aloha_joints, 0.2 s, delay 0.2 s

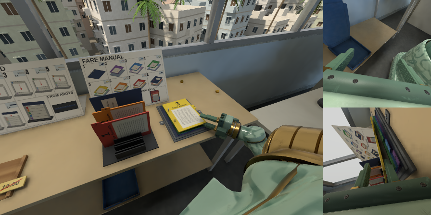R joints -25 13 46 113 -85 62 -7, 357 -442 854, 94 32 -12, -12 -2 -99, 35. L joints 4 38 -19 73 131 -71 88, 361 246 615, 21 -85 -48, -97 -25 2, 110. Torso joints 263. Base. Head -37 43. Camera 164 -50 1302, 58 -44 -69, -61 -80 0
[0.067, 0.658, -0.337, 1.278, 2.288, -1.239, 1.540, 1.00, -0.432, 0.230, 0.802, 1.971, -1.476, 1.088, -0.118, 0.32, 0.263, 0.000, 0.000, 0.000, -0.651, 0.758]

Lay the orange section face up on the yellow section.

[0.067, 0.658, -0.337, 1.278, 2.288, -1.239, 1.540, 1.00, -0.515, 0.266, 0.919, 1.908, -1.365, 1.236, -0.275, 0.32, 0.263, 0.000, 0.000, 0.000, -0.651, 0.758]
